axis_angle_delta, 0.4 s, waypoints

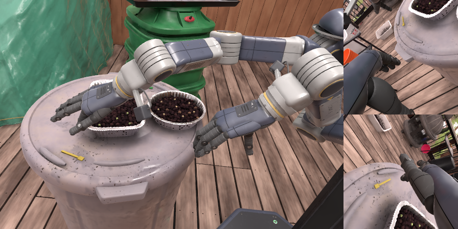R 691 23 928, 10 -26 -96, 97 24 4, 10, tips 56 103 76, 21 103 125, 4 154 102, -18 145 97, -39 121 88. L 390 86 962, 0 0 -100, -100 0 0, 96, tips 15 12 123, 21 -106 124, 4 -106 125, -13 -107 122, -28 -104 102. Camera 529 478 1327, -2 -81 -59, -99 -5 11

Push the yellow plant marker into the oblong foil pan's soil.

right position: 0.0 0.0 0.0; gripper: 4.3; thumb: -1.5 -9.6 4.8; index: -0.5 0.3 -0.1; middle: 0.1 -10.7 -1.3; ring: 0.6 -9.8 -0.7; little: 1.4 -7.2 0.0
left position: 0.0 0.0 0.0; rotation: -0.36 -0.93 -0.01 0.1
